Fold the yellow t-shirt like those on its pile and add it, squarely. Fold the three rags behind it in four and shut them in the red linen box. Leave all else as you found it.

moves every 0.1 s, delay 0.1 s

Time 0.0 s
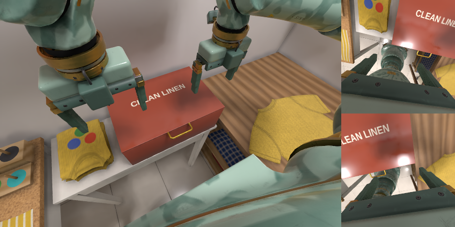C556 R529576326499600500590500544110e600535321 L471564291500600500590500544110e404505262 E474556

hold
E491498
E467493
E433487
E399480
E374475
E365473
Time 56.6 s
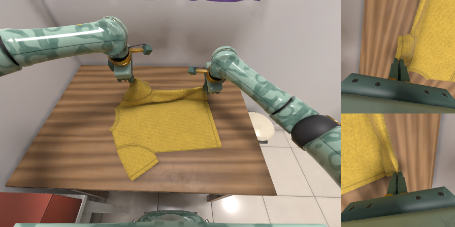C555 R538616369496591541492459591002e584577292 L460598365498595530508530405003e408538302 E500554

R499503513494500499500 L497505529491500500500
R499502508 L498504518495499500500
R500500502499500500500
L499500500501500500500
L499499499
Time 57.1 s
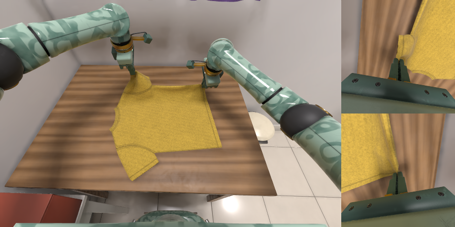C555 R537617374497594534492466594002e579574295 L460600375498598520509520402003e417540305 E500554

hold
hold
hold
hold
R500499500 L501499499
hold
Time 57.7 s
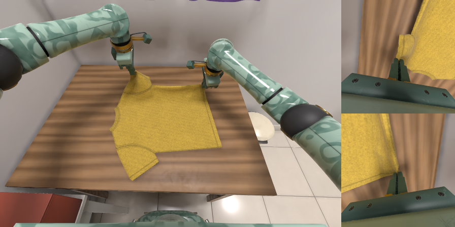C555 R538617374497594534492466594002e579574295 L459600375499598520509520402003e417540305 E500554

hold
hold
R501499494504500500500 L501499489505500501500
R501499489508500501500 L502499477510500501500
R501499485510500501500 L503499471512500501500
R501498486510500501500 L503499472512500501500
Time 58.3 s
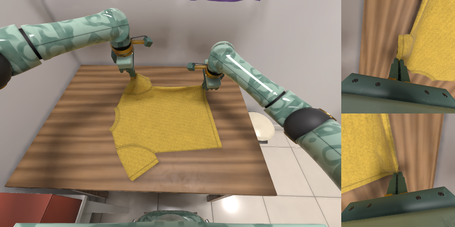C555 R538617371497591541492459591002e585578291 L460599369498595530508530405003e408539302 E500554

R501499487510500501500 L503500474512500501500
R502500488510500501500 L502501475513500501500
R501501488511500501500 L502505475513500501500e486500492
R501503489512500501500 L502509476513500502500
R501505490512500501500 L502512477514500502500
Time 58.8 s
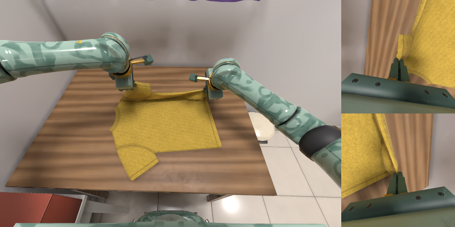C555 R538617365495583556493444582002e592582284 L462601357496587549507549413003e400539298 E500554

R501506490512500501500 L502516477514500501500
R500506490511500501500 L502517479513500501500
R501506490511500501500 L501517480513499501500
R501507491510500501500 L502517481513499501500
R502507492510500501500 L502518481512500501500
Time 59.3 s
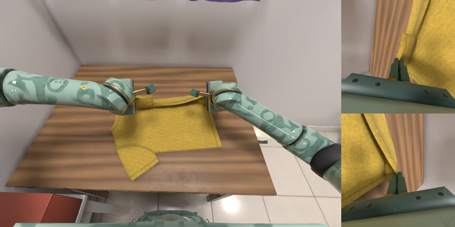C555 R539620359494568573494427568002e599589273 L463610344494571570506570429003e397550295 E500554

R501507493509500500500 L502520482512500501500
R500507493508500500500 L501520484511500501500
R500505495505500500500 L501513489507500501500
hold
hold
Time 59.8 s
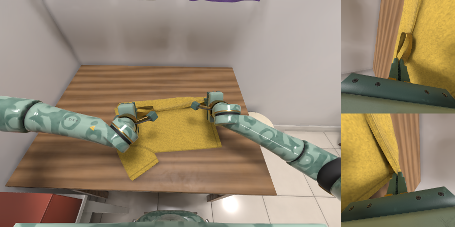C555 R539623356494559581495419558002e600592268 L463618337493558581505581442003e399560293 E500554

hold
R500499500501500500500
hold
L499500501
hold
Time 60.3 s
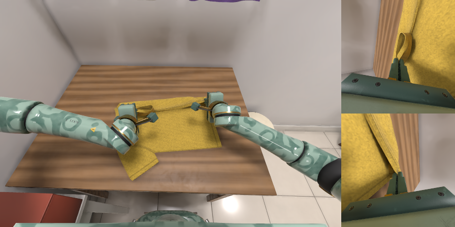C555 R539623356493558581495418558002e600592268 L463618337493558581505581442003e399560293 E500554

hold
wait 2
R500501496 L500503495501500500500
R500503493501500501500 L501507490
R501503491 L501509487502500500500
R501503491501500500500 L501509487e503508498
